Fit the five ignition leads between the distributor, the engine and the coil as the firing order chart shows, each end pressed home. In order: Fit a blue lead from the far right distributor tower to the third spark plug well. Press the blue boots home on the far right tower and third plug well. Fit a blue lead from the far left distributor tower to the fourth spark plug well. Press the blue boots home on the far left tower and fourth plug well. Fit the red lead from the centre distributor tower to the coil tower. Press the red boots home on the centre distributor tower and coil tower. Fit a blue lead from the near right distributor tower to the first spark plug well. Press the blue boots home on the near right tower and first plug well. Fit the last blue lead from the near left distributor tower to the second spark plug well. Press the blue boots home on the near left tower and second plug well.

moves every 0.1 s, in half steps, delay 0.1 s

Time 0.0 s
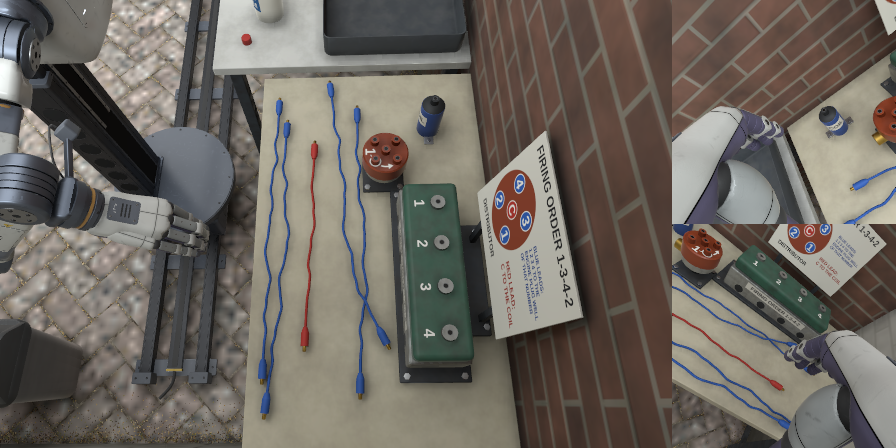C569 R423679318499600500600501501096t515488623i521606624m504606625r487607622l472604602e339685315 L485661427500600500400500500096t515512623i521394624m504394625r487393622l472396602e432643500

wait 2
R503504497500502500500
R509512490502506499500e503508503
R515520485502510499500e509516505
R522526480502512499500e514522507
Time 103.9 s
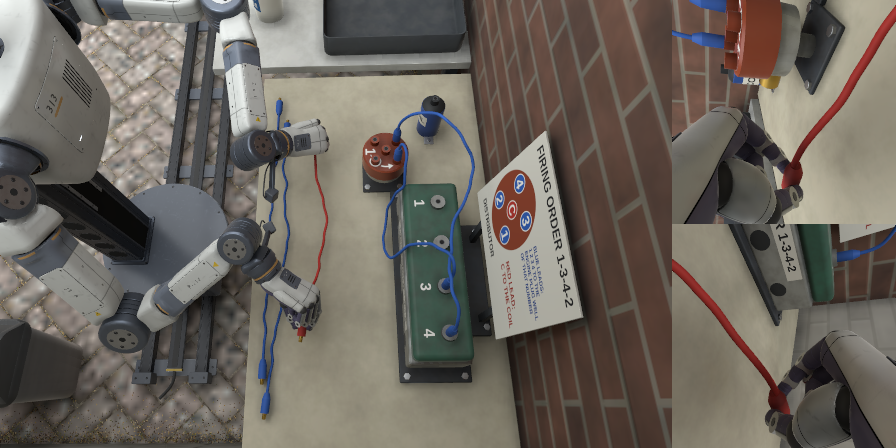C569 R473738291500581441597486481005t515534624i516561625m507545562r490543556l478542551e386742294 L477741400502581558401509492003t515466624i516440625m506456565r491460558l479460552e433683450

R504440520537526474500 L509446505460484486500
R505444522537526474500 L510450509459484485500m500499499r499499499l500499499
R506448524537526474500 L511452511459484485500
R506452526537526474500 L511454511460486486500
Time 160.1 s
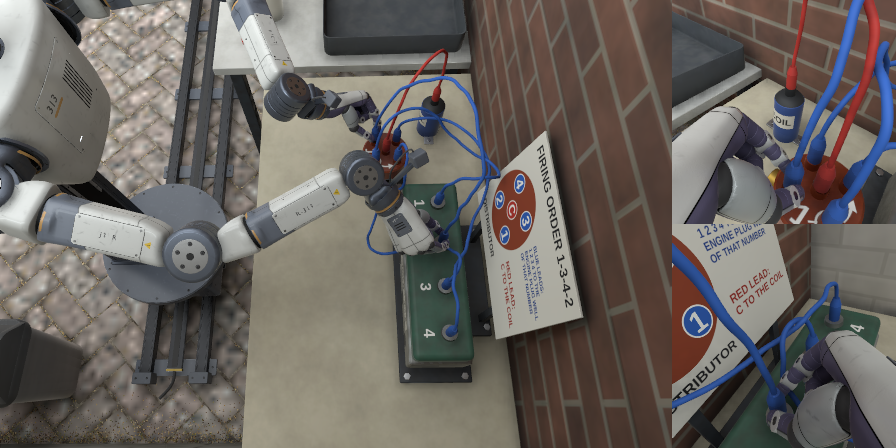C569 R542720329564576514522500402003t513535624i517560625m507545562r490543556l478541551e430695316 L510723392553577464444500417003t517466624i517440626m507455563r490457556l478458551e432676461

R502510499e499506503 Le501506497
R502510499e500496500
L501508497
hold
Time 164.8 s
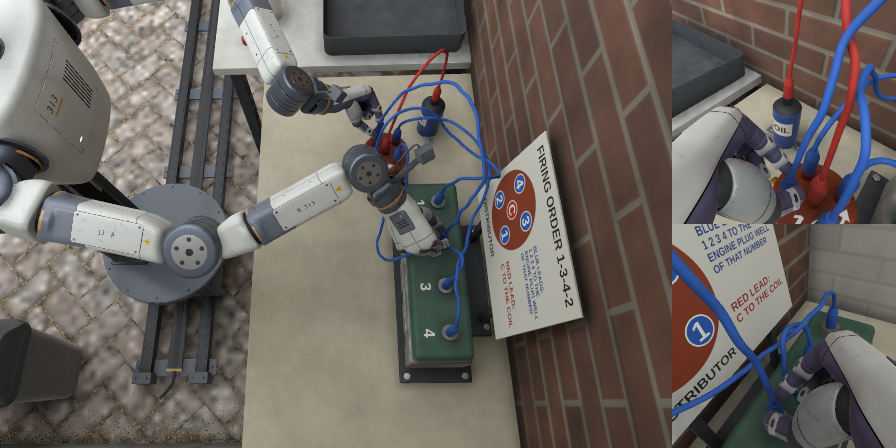C569 R542716328560579514521501402003t515533625i516558626m506544574r490540566l479539559e431692316 L512718392551579465444500417003t515467625i516442626m507457574r490460566l478461560e433673459

Rt502519494i504479492m500500497r500500497l500500498 Lt502475490i504524488m500500497
Rt504529488i506470486l501500497 Lt503472489i505525488m500500497r500500497l501499497
R502502499t503531486i504469483m500500497r500500497 L498502501t503472488i505526487m500500497r500500497l501500497
R503506501i502470483m500500497r500500497l501501497 L497504503m500500497r500500497
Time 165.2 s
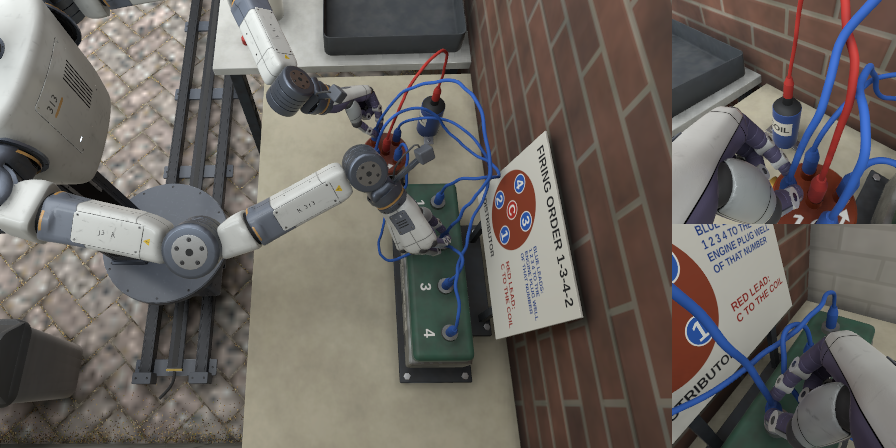C569 R542716328560579514522501402000t514534624i518554625m506544571r490540563l479539557e431692316 L512718392551579465444500417001t515466624i516444625m507457570r490460563l479460556e433673459

R503512501t504527489i504474487m500500497r500500497 L497510503t503472488i505527487m500500497r500500497l500500498
R503520501t503522492i503479491m500500497l500500498 L500516500i505528486m500500497r500500497l500500498
R504526500t503517494i503483493m500500497r500501497l500500498 L502522499t503472487m500500497l500500498
R504532500t502512497i501488496r500501498l500501499 L504526498m500500497r500499497l500499498
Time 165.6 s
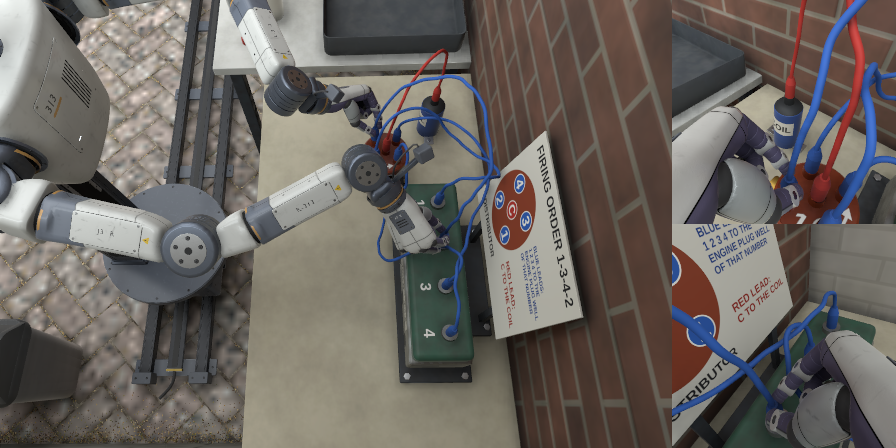C569 R542717328561578514522500402000t515534624i520554626m506544568r490540560l479540554e431692317 L511718392552578465444500417000t516465624i517443625m507456567r490460559l479460554e433673460

R506532500t501509498i498491497m501500500r500501500 L506526498m500500497l500499498
Rm500500502r500500502l500500502 L506526498
hold
Rm500500502r500500502 L506524498502502504500i505529485m500499499r499499499l500499499
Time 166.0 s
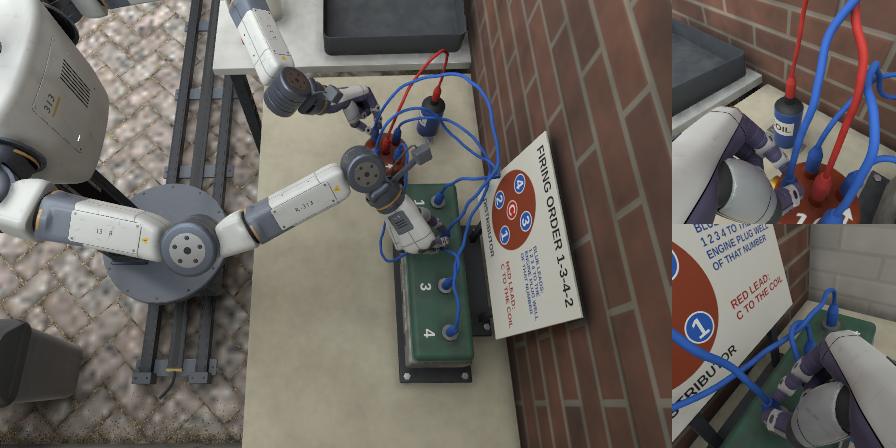C569 R542717328561578514522500402001t517534625i517555626m506544568r490541561l478540555e431693317 L511719392552578465444500417000t517465624i517443625m507456564r490459557l479459552e433674460

hold
Rl501499501
Lr500498499
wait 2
R505528496 L507528495
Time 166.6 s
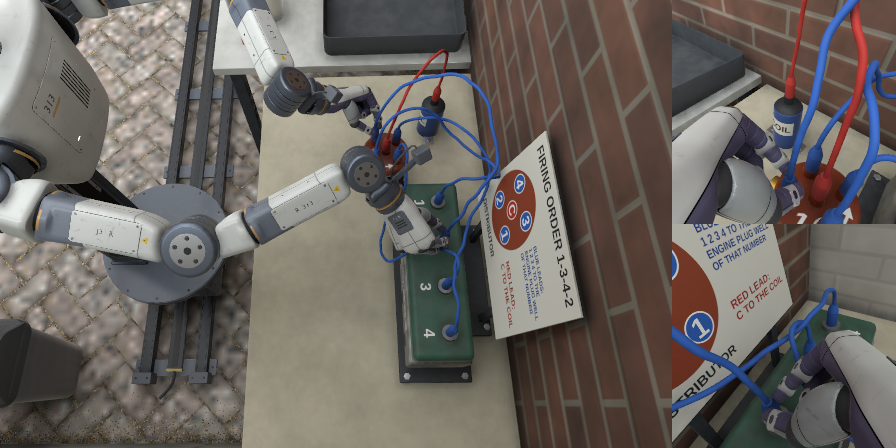C569 R542717328561578514522500402001t517534625i517555626m507544569r490541562l479539556e431693317 L511719392552578465443501418001t517465624i517443625m507455563r490457556l478458551e433674460

R501532493 L508532492
R501540493 L508540492
R508536499m500500501 L507548495
R510532502 L503554497
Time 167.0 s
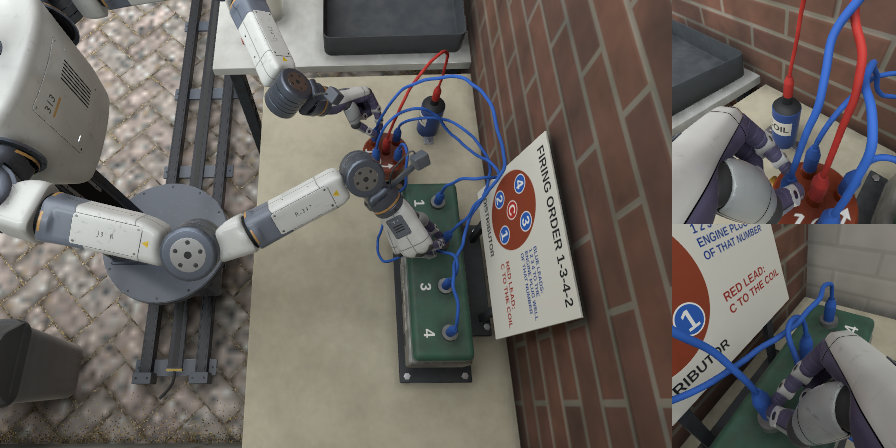C569 R541722327560578514521501402000t516538624i517550625m507544569r490541562l479539556e430695316 L512720392553577465443501417001t518465624i517443625m507455563r490457556l478458551e433675459

R510532504 L503560497
R512530504499500503500
L507552495
hold
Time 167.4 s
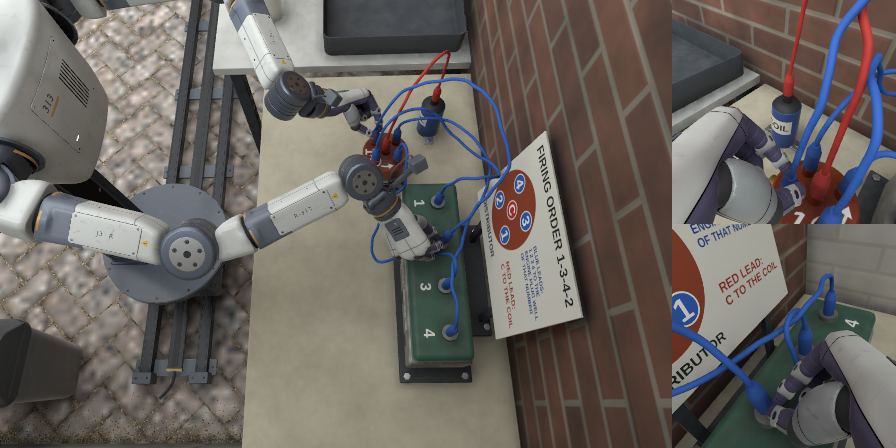C569 R540724327561578513521500402000t516539624i517550625m507544570r490541562l479539556e430696317 L511721392554577465444501417001t518465623i517443625m507455563r490457556l478458551e433676459

hold
hold
R507512501 L505542496
R502506499e498498486 L504532498t500473488i504528486
R497502497t500505498e495498478 L504524498
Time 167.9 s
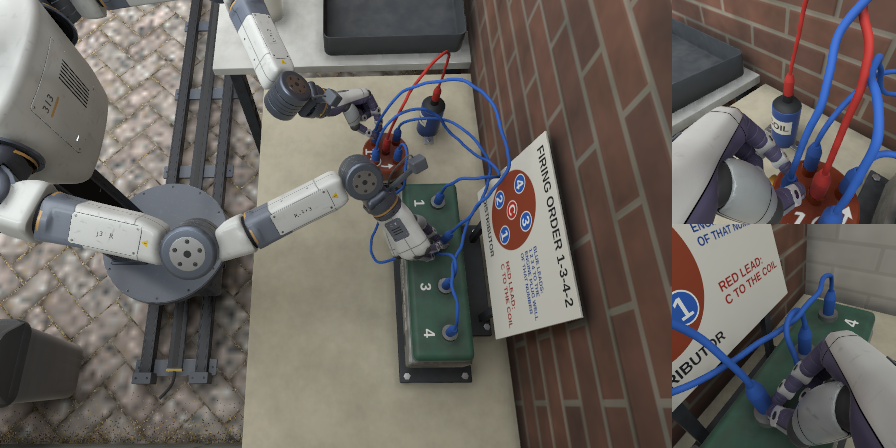C569 R540724327560579513521500402000t516539624i517550625m507544570r490541562l479539556e430697315 L511721392553577465443501418001t518466623i517443625m507455563r490457556l478458551e433675460

R494494496i501494498 L502516499t500479493i503521491
R494494496t500501499i500500499r500500501l500500501 L500512500t500493498i500507498
Rt500493501i499510501m500499503r500500502l500500502 Lt500501500i500499500
R501498502t499488501i498517501m500500504r500499503 L498520501t501503500i501497500
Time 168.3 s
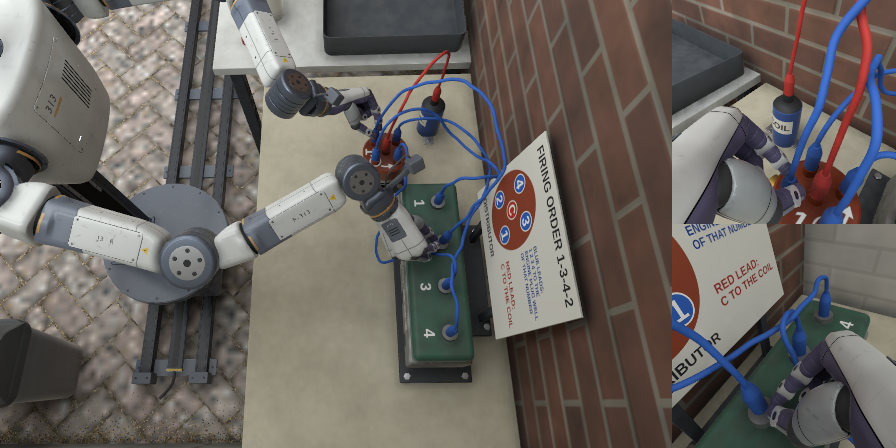C569 R538723327560579513521500402000t516538623i517550624m507544571r490541563l479539557e429696312 L511720392552578465443501418002t518467624i516443625m507455563r490457556l478458551e433675460

Rt499488501i498518501r500499503l500500502 L498524501t500504500i500495500
R503496501i498516500m500500502 L500518500t498505500i499494500m500499503r500502504l501502502
R503494501i499513500l500500501 L500506500t496497500i499503499m499501511r500503510l501503508
R503490503i499510500m499498500 Lt498487497i501513496m499501508r500502507l501502506
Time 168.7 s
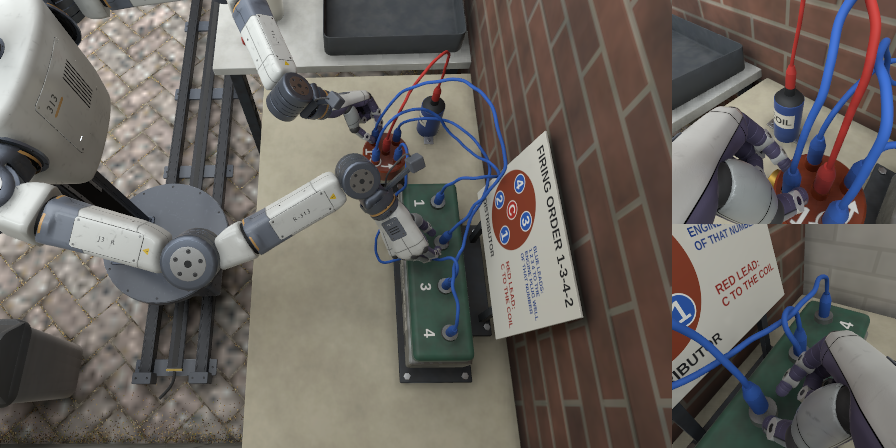C569 R539722327560579513521500402015t515526624i515567625m507545576r490540566l479539559e429696312 L511724392551579465443500418011t518472624i516436626m507455565r490458558l479460552e433676460

R503492503i499506500m499499499 Lt500478494i503522493m500501502r500500502l500500502
Rm500500499 L500498500t499498500i500501500m500500503r500500503l500500502
Ri500500501 Lt500493498i501506498m500500501r500500501l500500501
Ri500498501 L500496500t501488496i502510496m500500498r500499498l500499498
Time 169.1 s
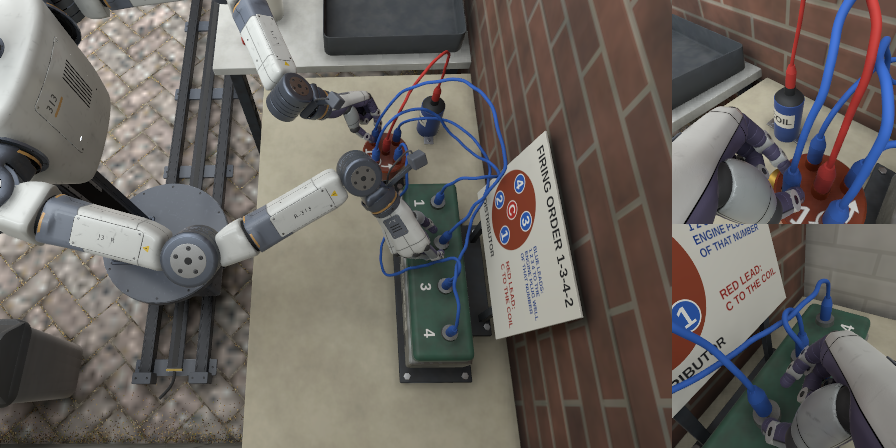C569 R539721328560579513521500402019t515525624i514575625m506543575r490540566l479539559e430695313 L511723392551579465443500418005t515469624i516440625m506457572r490460564l479461558e433676460

Ri500497501 L500496500m500500497r500500497l501499497
Ri500496500 Li501512496m500500497r500500497
Ri500496500 Lt502485496i502515495m500500497r500500497l501499498
Lt502482494i503517494m500500497l500500498
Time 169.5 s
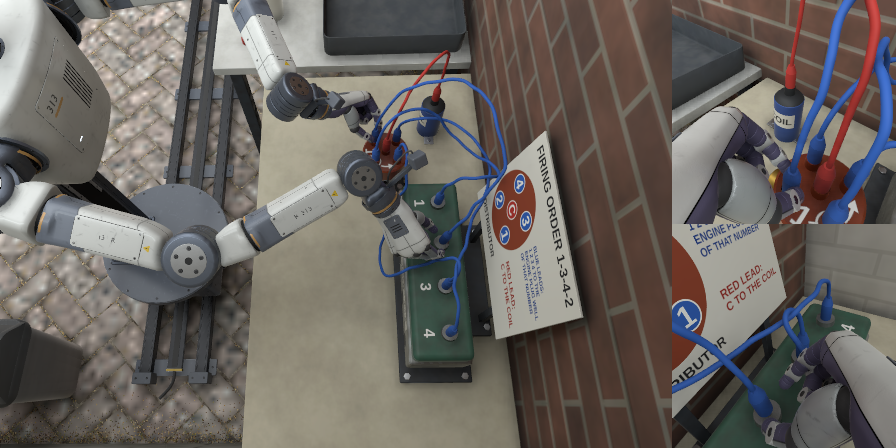C569 R539721328560579513521500402017t515525624i515571626m506544574r490540566l479539559e430695313 L511723392551579465443500418004t515468624i516441625m506456569r490459561l479460555e433676460

Ri500497500 L500496500t503479493i504519492m500500497r500500497l500500498
Ri500498499 Lt503476491i504522490m500500497r500499497l500500498
R503500501 L500498500t504473489i504525488m500500497
R510500504 L500502500l500499498
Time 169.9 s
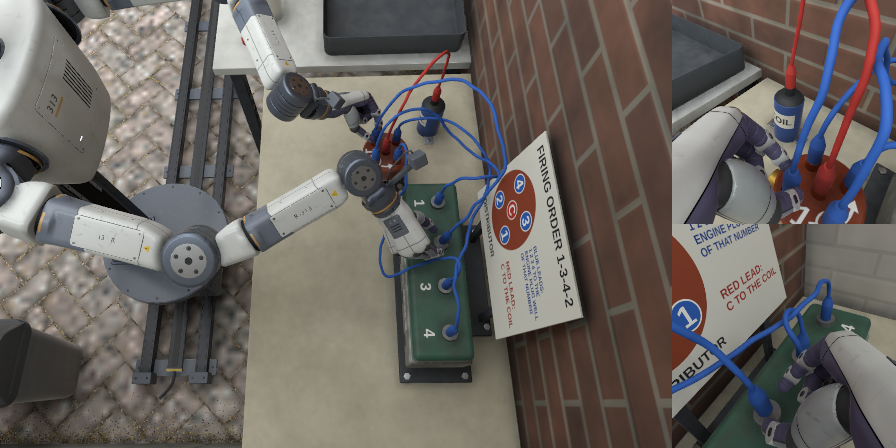C569 R539721328560579513521500402016t515525625i515568625m506544574r490540566l479539559e430695313 L511723392551579465443500418004t515468624i516441625m506456565r490459558l479460552e433676460

R518498506 Lt503486495i503513495l500499500
R520498507 Lt501500500i501500500m500500502r500501501l500500501
R515500505i500501501 Lt500502500i501498500m500500502
R507500501 Lt500504500i500496500
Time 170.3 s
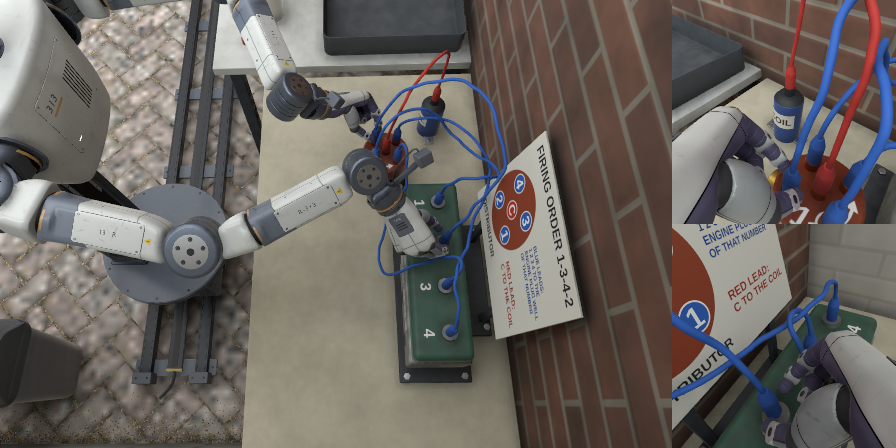C569 R543720329560579513521500402015t515525625i515567625m506544574r490540566l479539559e431693318 L511723392551579465443500418006t515469624i517440625m507456565r490459558l478459552e433676460

Lt500505500i500494500m500500502r500500502l500500501
Li499494500m500500505r500500503l501501504
L500502500t500502500r500500504l500501503
Lm500500506r500500504l500500503
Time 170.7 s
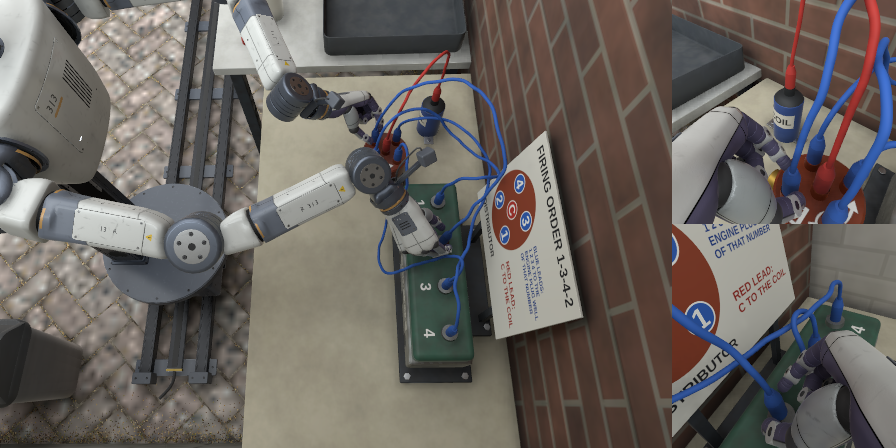C569 R543720329560579513521500402016t515525625i515569626m506544574r490540566l479539559e431692319 L511723392551579465443500418013t515474624i516434625m507457569r490459560l479460555e433676460

Rt500506500i500493500 Li499500500m500501503r500499503l500500503
Lm500500502r500500502l500500502
Ri500492500 Lm500500502r500500502l500500502
Rt500505500i501492500
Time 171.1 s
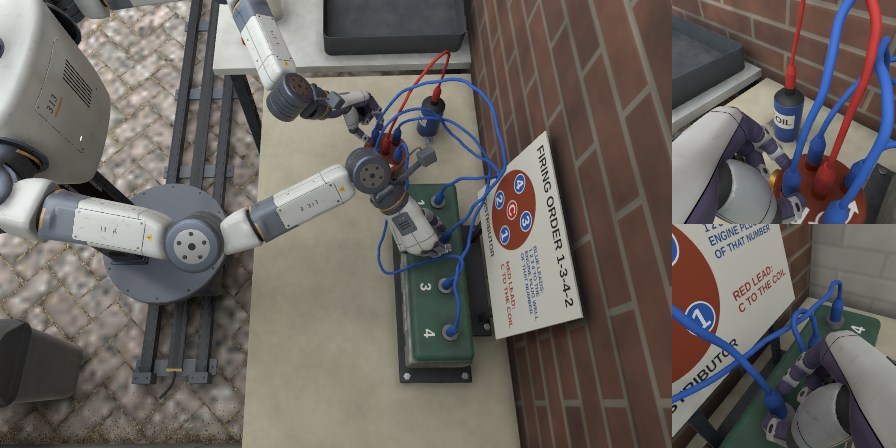C569 R543720329560579513521500402008t515530625i515563626m506544574r490540566l479539559e431693319 L511724392551579465443500418014t515474624i515433625m507457573r490459564l478460558e433676460

Rt500505500i501492500 Ll501500501
Rt500501500i501495499 Lr500501501l501501501
R501502502t501513496i503483494m500500498r500500499l500500499
Rt503525491i505473489m500500497r500500497l500500497
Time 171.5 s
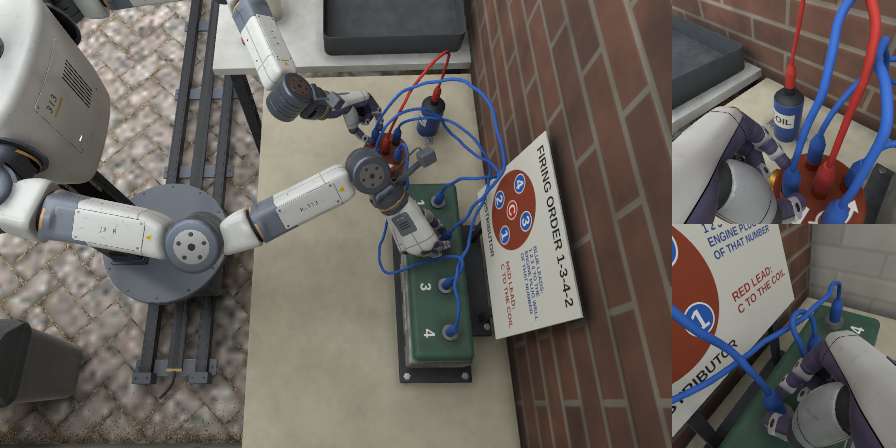C569 R543720328560579513521500402006t515531625i516559627m506544574r490540566l479539559e431693319 L511724392551579465443500418014t515474624i515433625m507457574r490460566l479461559e433676460

Rt504532487i507467484m500500497l501500497
Rm500500497r500500497
R498502501m500500497r500500497l501501498
R494502500i506468484m500500497l501500498
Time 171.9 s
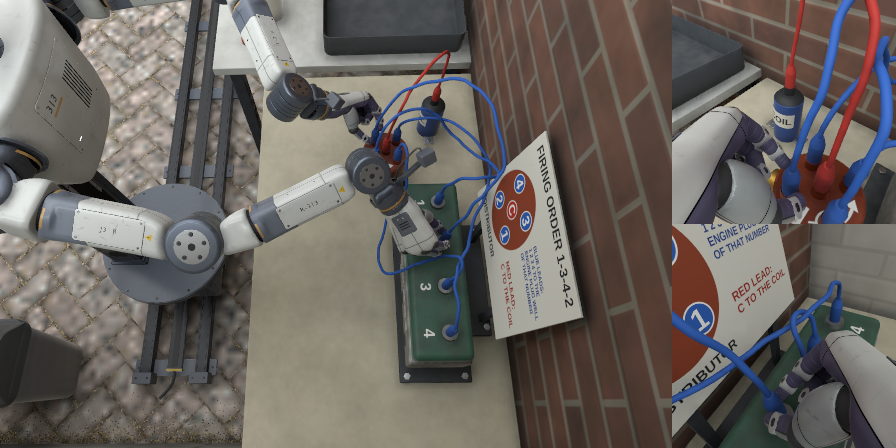C569 R543720329560579513521500402003t514533625i516558626m507544570r490540562l479539556e431693318 L511724392551579465443500418014t515474624i515433625m507457574r490460566l479461560e433676460

R494506500m500500497r500500497l500500498
R496510502m500500497r500500497l500500498
R499514503
R499516503m500500497r500501498l500501498
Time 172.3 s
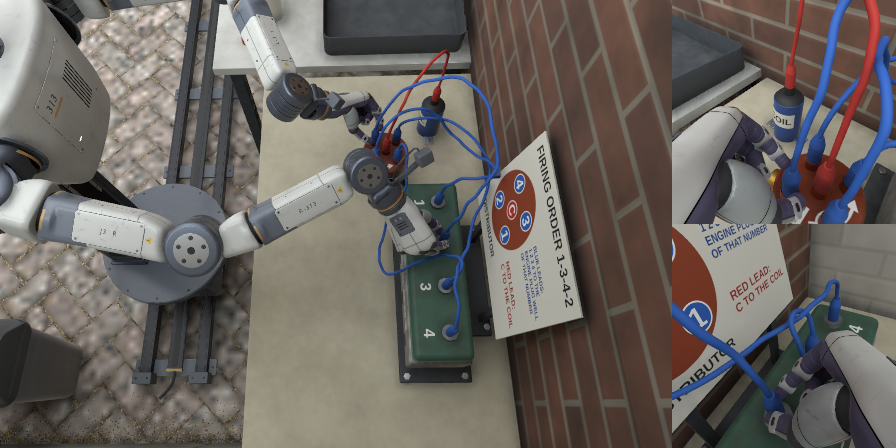C569 R542721329560579513521500402003t515533625i517558627m507544567r491540559l479540554e431694317 L511723392551579465443500418014t515474624i515433625m507457574r490460566l479461560e433676460

R501518502
hold
Rm500501498r499501499l500501499
hold
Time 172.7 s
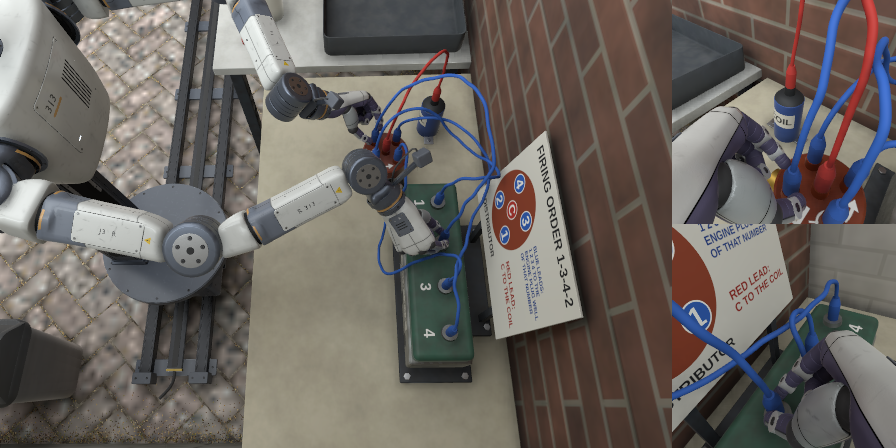C569 R542721329561578513521500402003t515533625i517558627m507544564r491541558l479541552e431694317 L511723392551579465443500418014t515474624i515433625m507457574r490460566l479461560e433676460

hold
Rr500501499
hold
L504504500
hold
L504504500
